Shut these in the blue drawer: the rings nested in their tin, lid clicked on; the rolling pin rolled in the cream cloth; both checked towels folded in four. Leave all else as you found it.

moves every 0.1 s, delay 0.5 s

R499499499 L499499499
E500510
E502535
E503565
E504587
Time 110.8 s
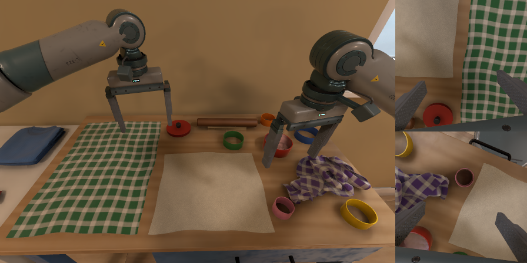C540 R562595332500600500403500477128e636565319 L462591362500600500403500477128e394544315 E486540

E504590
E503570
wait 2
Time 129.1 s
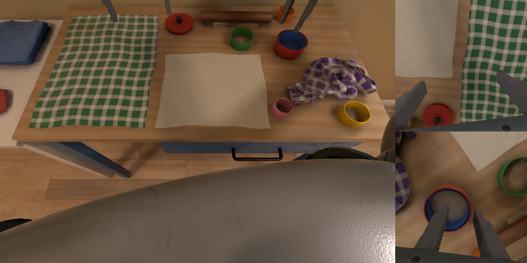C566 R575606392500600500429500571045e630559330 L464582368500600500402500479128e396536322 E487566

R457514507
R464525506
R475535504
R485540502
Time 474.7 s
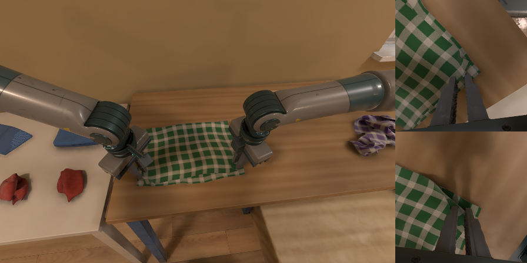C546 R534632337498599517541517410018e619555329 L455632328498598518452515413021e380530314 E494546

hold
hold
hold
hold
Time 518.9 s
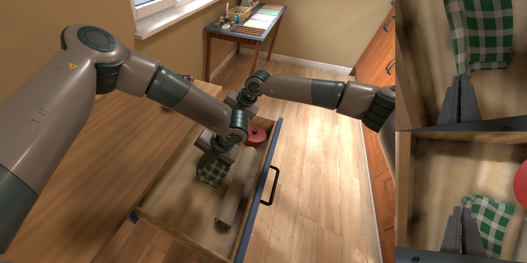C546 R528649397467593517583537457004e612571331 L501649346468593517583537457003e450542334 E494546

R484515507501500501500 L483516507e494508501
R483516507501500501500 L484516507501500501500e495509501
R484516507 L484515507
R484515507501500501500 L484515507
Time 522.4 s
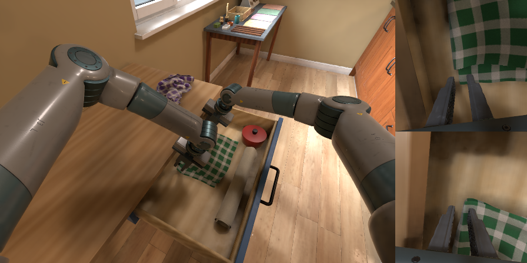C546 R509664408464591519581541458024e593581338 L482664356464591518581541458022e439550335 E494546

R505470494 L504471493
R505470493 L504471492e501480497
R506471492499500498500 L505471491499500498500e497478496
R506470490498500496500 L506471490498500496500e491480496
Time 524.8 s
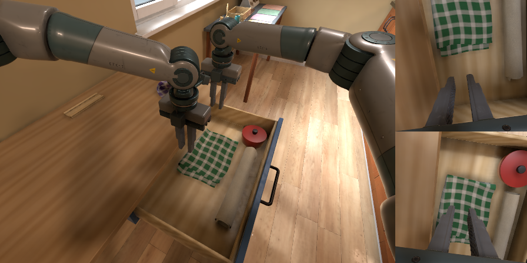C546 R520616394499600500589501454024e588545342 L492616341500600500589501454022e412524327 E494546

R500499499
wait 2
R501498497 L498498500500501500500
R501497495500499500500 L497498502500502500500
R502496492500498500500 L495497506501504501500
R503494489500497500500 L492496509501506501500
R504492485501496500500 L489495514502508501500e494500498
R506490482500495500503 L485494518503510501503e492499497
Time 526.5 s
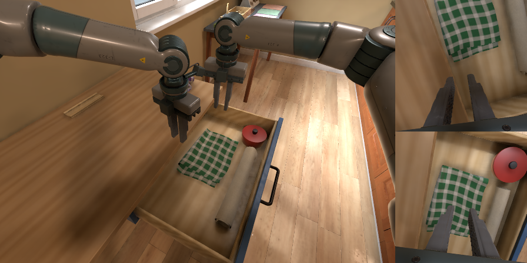C546 R524610384500600501593500464027e596542339 L484612352498600504577504436025e407523325 E494546

R514493473500492500500 L481495530504516502500
R515493473500492500500 L482496531504516502500
R516494473500492500500 L483497531504516502500
R516495473499492500504 L483497532504516502503
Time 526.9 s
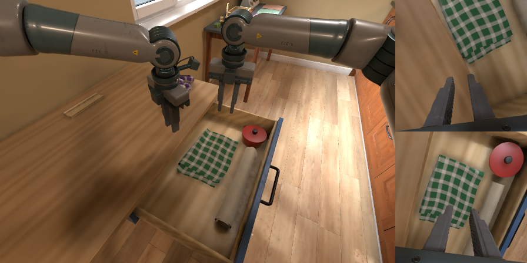C546 R527607376500600500596500472031e603540336 L478610362497600509564508423025e403524324 E494546

R516496473499492499500 L484498532504516502500
R517497473499492499500 L484498532504516502500
R517497473500492500500 L485499532504517502500
R517497474500492500500 L486500532504517502500
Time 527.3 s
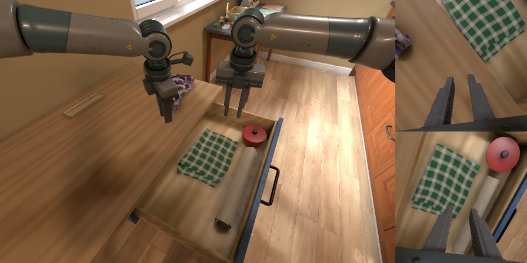C546 R532605367500600501598501481031e610539332 L473609372497599513548513413025e400526324 E494546

R517497474500492500500 L487500533504516502500
R517497474499492500503 L487500533504516502500
R517497474499493500500 L486501533504516502500e504509504
R517497474499492500500 L487501532504516502500e504510504
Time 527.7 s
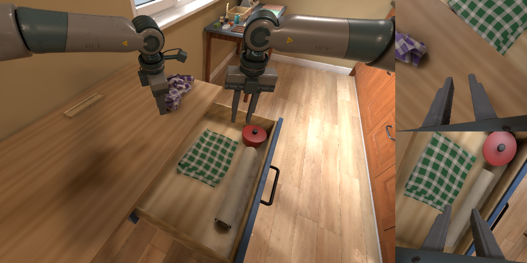C546 R537604359500600501599500490035e617539328 L468609383498599517532517407028e399529324 E494546

R516497475500493500500 L488501530504515502500e505509504
R515497478500493499500 L489500527503514501503e505509504
R512498481500494499500 L490500523503512501500
R510498485499496500503 L491500519503509501500
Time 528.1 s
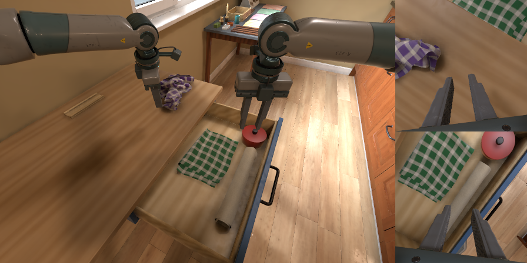C546 R543604351500600500600500499038e624539324 L463609394500598521513521403028e399532325 E494546

R506498488499497500500 L494500513502506501500
R504498492 L496500508502504501500
R502499494 L498499504
R501499497500499500500
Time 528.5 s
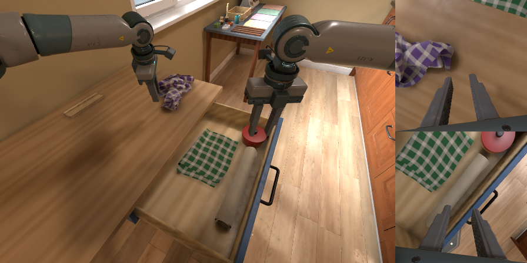C546 R548603344500600501600500506038e629539319 L460610404502597524497524403031e400534326 E494546

hold
R499499499
hold
hold
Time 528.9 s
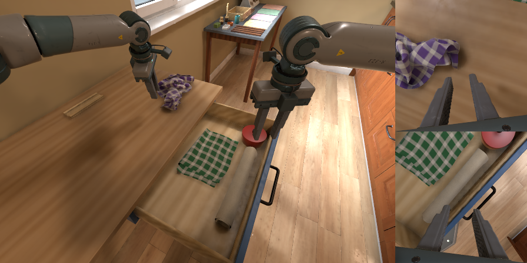C546 R550603341500600500600500509041e631539317 L458610407502597526491526404031e401535326 E494546

hold
hold
hold
R498499499
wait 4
L500501500499500500500
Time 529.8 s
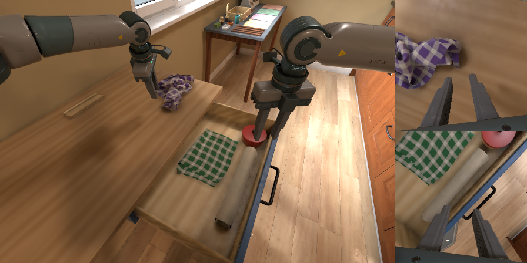C546 R550603341500600500600500510041e631540317 L458610408502597526491526404031e401535326 E494546

L500503501498499499500
L500506503497498499500
L500509505496496500500
L500513507495495500500
L500515508494494500500
L501517509494493500500
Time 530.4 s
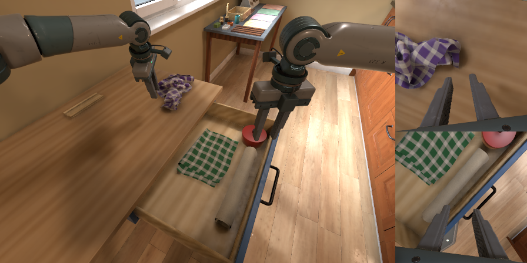C546 R550603341500600500600500510041e631540317 L458610408502597526491526404031e401535326 E494546

L501517509494493500500
L501518509493493500500
L500518508493493500500
L500518508494493500500
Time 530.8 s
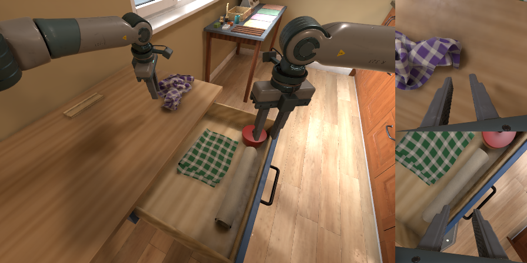C546 R550603341500600500600500510041e631539317 L458613410502598521495521402031e406538329 E494546

L501519506495494500500
L501520506497496500500
L500521504
L500521503
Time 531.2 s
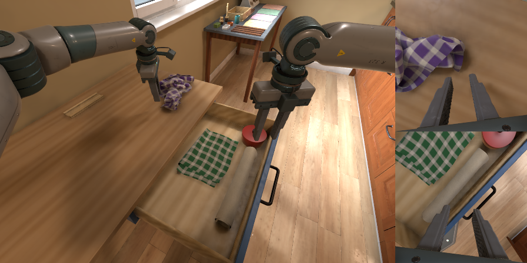C546 R550603341500600500600500510041e631539317 L459619413501599514502514401031e413542331 E494546

L500521502
L500519501
L500517500
L500513500
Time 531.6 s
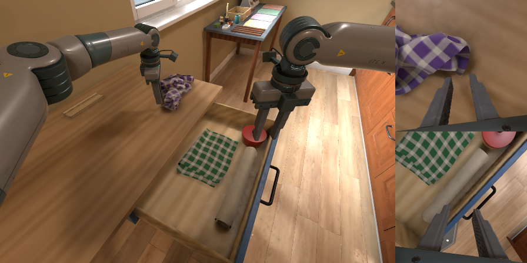C546 R550603341500600500600500510041e631539317 L460626416500600507509507401031e423550334 E494546

L500509499
hold
L499501498
hold
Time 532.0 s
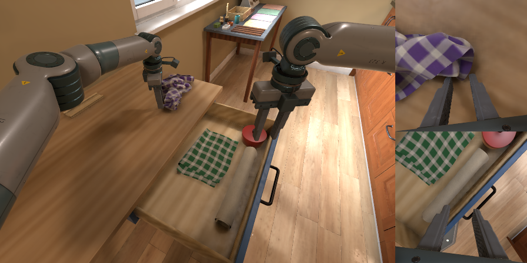C546 R550603341500600500600500510041e631539317 L460632417500600507509507401031e425553335 E494546

hold
L499499498500500500494
hold
hold
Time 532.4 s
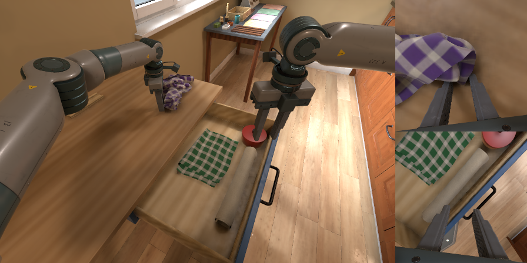C546 R550603341500600500600500510041e631539317 L460636417500600507510507401031e426556335 E494546

hold
L499499498500500500495
hold
L499499499500500500494
hold
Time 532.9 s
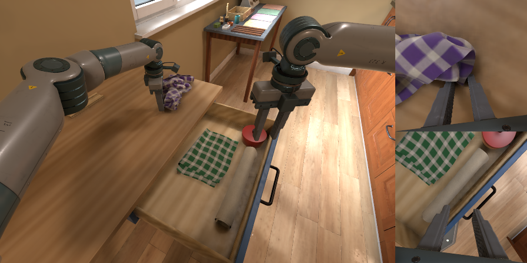C546 R550603341500600500600500510041e631539317 L460636417500600507509507401025e426556335 E494546

hold
hold
hold
L500499498500500500496
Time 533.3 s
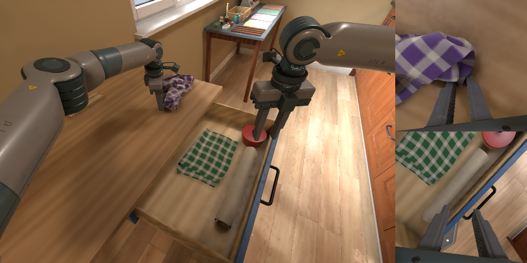C546 R550603341500600500600500510041e631539317 L460636417500600507509507401014e426556335 E494546

hold
hold
L499498498
L499498498500500500497
hold
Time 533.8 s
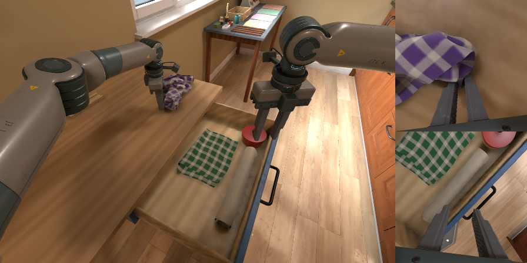C546 R550603341500600500600500510041e631539317 L460636418500600507509507401009e427556335 E494546

L499499498500500500504
hold
L499499498501500500495
hold
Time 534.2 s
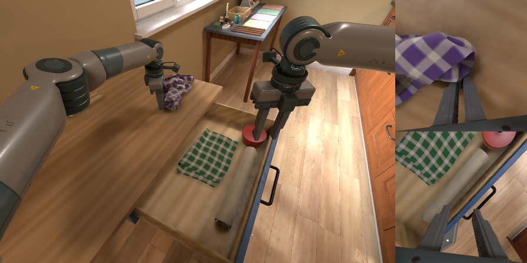C546 R550603341500600500600500510041e631539317 L460636417499600507509507401009e427556335 E494546

hold
hold
hold
hold
hold
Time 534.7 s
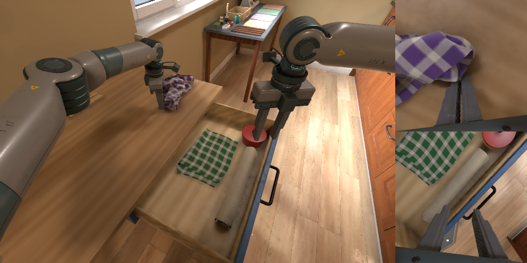C546 R550603341500600500600500510041e631539317 L460636417499600507509507401002e427556335 E494546

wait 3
L497497497
L495494496
L491488494
L487483492
L484480489
L481480486
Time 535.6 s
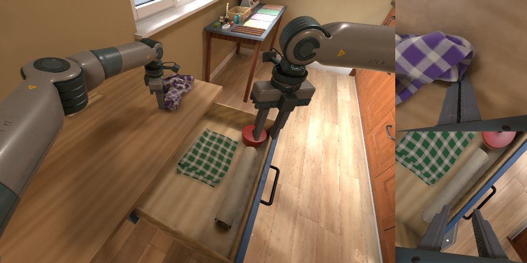C546 R550603341500600500600500510041e631539317 L460636417499600507509507401002e426555335 E494546

L480481483
L479482481
L479485479
L479486479
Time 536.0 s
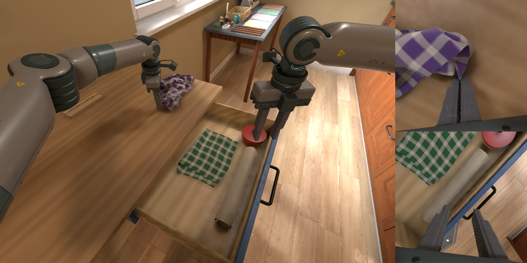C546 R550603341500600500600500510041e631539317 L456632416499600508509508401002e420552334 E494546

L479487478
L480487478
L480487479
L482488480
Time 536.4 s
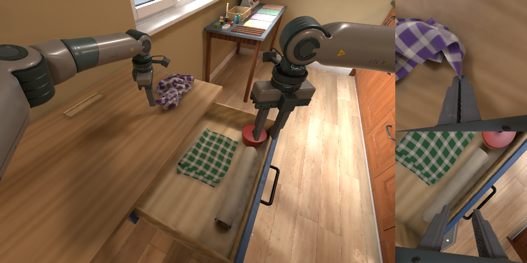C546 R550603341500600500600500510041e631539317 L450626410499600508509508401002e409547331 E494546

L485491484
L489493488
hold
L497497496499500500500
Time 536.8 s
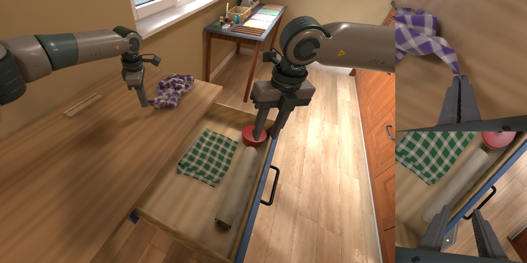C546 R550603341500600500600500510041e631539317 L445623405499600508510508401002e401544328 E494546

hold
hold
R500499498
hold
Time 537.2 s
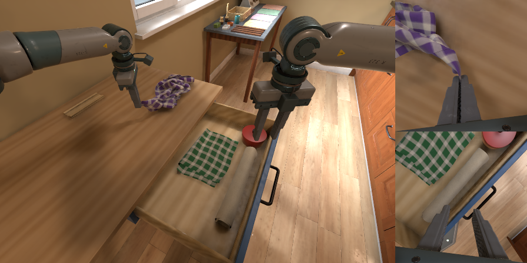C546 R550603341500600500600500510041e631540317 L440620400499600508509508401002e394542324 E494546

hold
L499497498
L498494497501499500500
L496490496
L495486494502498500500
L493481492502498501500e493487494
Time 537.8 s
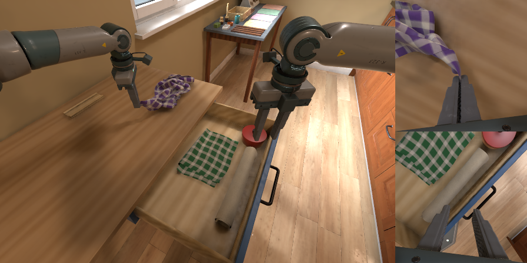C546 R550603340500600500600500510041e631539317 L440620400499600507510507401002e394541324 E494546

L492476490502497501500e491484492
L490472489503497501500e490480491
L489468487503496501500e487481488
L488463486503495501500
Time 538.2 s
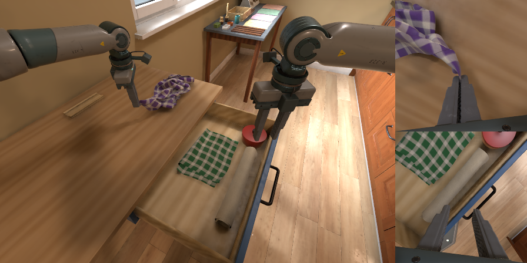C546 R550603340500600500600500510041e631539317 L439618399499600508511508401002e392540323 E494546

L486459484504495501500
L485457483504494501500
L485456481504494502500
L485456480504494502500
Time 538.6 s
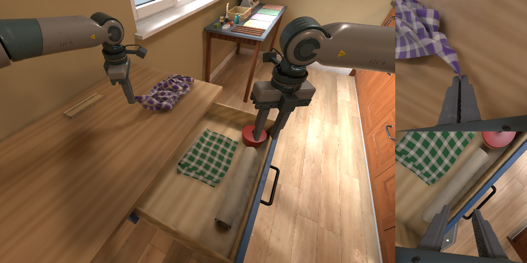C546 R550603340500600500600500510041e631540317 L436610396498599511514511402002e388533319 E494546

L485456479504494502500
L485456478505494502500
L485457477505494501500
L486458475505494502500e486477477
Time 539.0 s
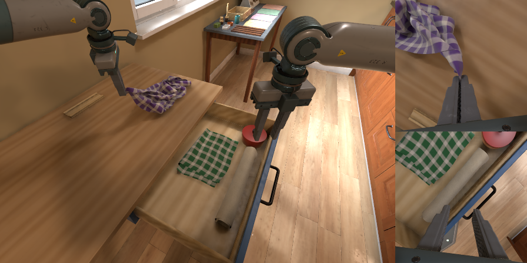C546 R550602340500600500600500510041e631539317 L432596391496599516520516403002e382526313 E494546

L486459474504494502500e487477477
L486459473504494502500
L486459472504494501500
L486459472504494501500
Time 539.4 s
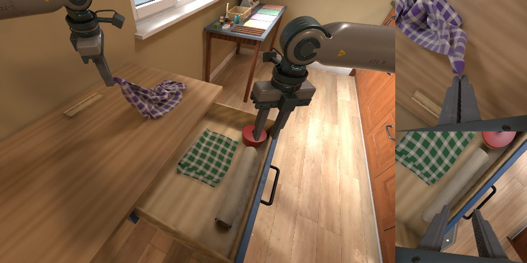C546 R550603341500600500600500510041e631540317 L427582385492598521526522406002e376519306 E494546

L486460471504494502500
L487460471504494502500
L487460471504495502500
L487460471505494502500e491483475
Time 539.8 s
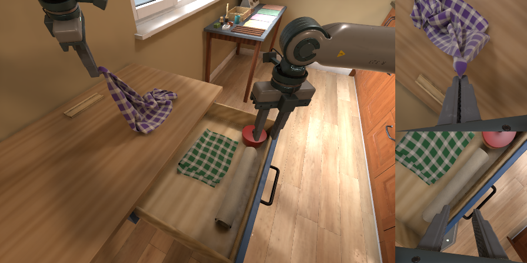C546 R550603341500600500600500510041e631540318 L422569377489596525531528409002e371512298 E494546

L487460471505494502500e492483474
L486461470505494502500
L486462469504494501500
L486463468504494502500
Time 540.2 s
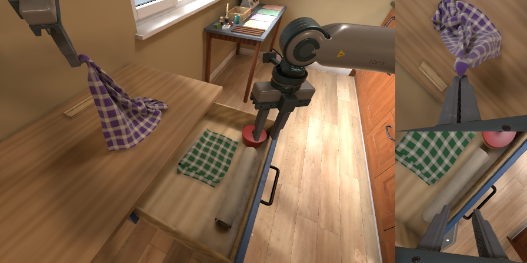C546 R550603341500600500600500510041e631540318 L418557368486595529537533413002e367506290 E494546

L485464467504494502500
L485465465505494502500
L485467464505494502500
L484468462505494502500e491491471
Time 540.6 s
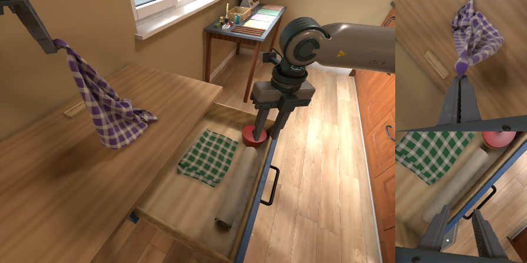C546 R550603341500600500600500510041e631540318 L413544359482592534541538417002e363501281 E494546

L484470462504494502500
L484470461504494501500
L484472461504494501500
L484472460504494502500
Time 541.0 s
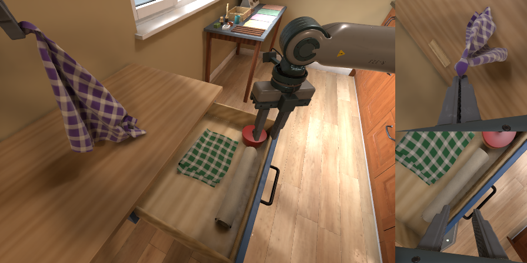C546 R550603341500600500600500510041e631540318 L408533348478590538546544423002e360498272 E494546

L485473460504494502500
L485473461504494502500
L486475463504494502500e495497475
L487477466504495502500e496496476
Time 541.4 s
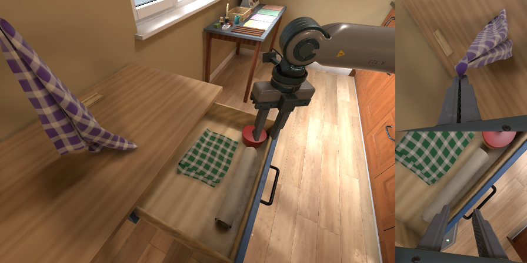C546 R550603341500600500600500510041e631540318 L404524338475588540549548427002e358496265 E494546

L488479469504495501500e497496476
L489482473503496501500e498495476
L491485477502497501500e500494478
L493488482502497501500e501494481
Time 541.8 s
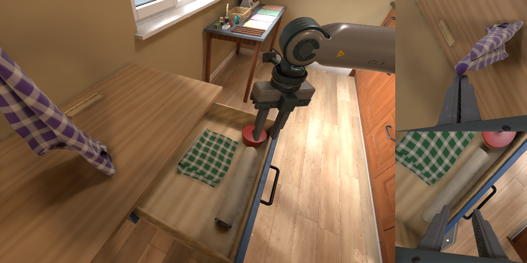C546 R550603341500600500600500510041e631540318 L399516325470585543553552433002e355496256 E494546

L495490486e501495485
L497493490e501496490
L498495493501499500500
hold
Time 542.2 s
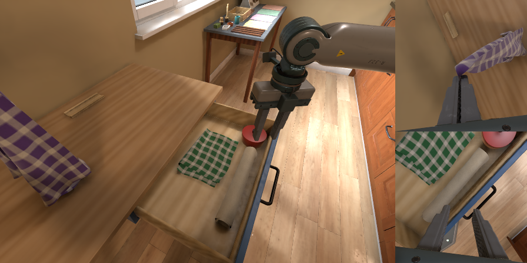C546 R550603341500600500600500510041e631540318 L394509315467583545556555438002e354494246 E494546

hold
hold
hold
hold
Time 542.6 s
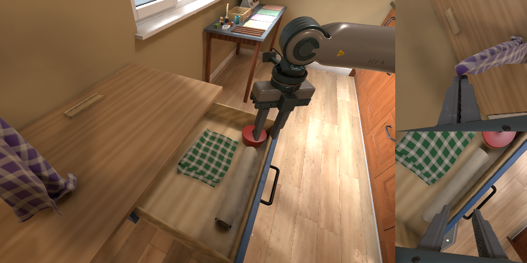C546 R550603341500600500600500510041e631540318 L393507312466582545557557440002e354493242 E494546

L501499499
L502499499
hold
hold
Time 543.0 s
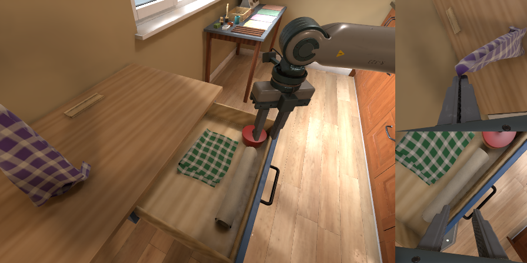C546 R550603341500600500600500510041e631540318 L392506311466582545557557440002e354493241 E494546

hold
hold
hold
hold
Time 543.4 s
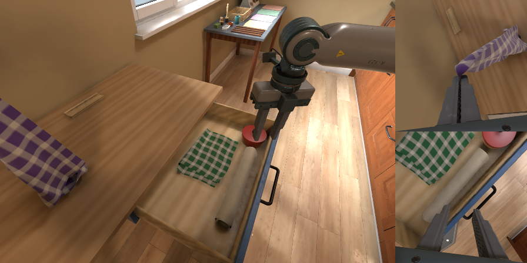C546 R550603341500600500600500510041e631540318 L393506312466582545557557440002e354493241 E494546

hold
hold
hold
hold
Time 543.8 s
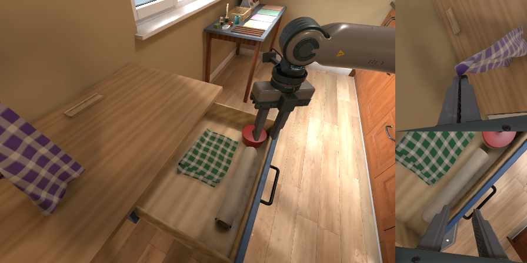C546 R550603341500600500600500510041e631540318 L393506312466582545557557440002e354493241 E494546

hold
hold
hold
hold
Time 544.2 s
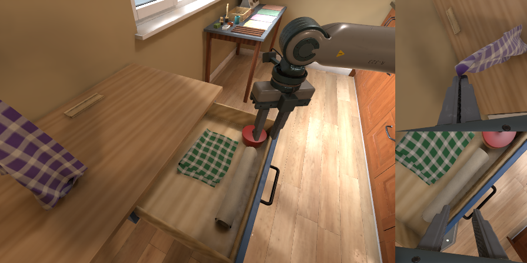C546 R550603341500600500600500510041e631540318 L393506312466582545557557440002e354493241 E494546

hold
hold
hold
hold
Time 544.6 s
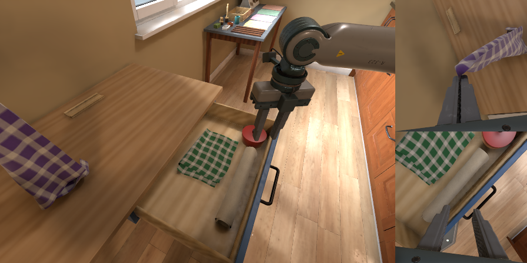C546 R550603341500600500600500510041e631540318 L393506312466582545557557440002e354493241 E494546

hold
hold
hold
hold
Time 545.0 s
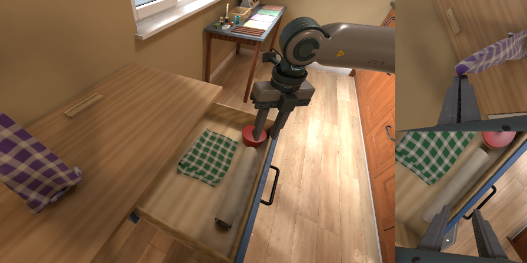C546 R550603341500600500600500510041e631540318 L393506312466582545557557440002e354493241 E494546

hold
hold
hold
hold
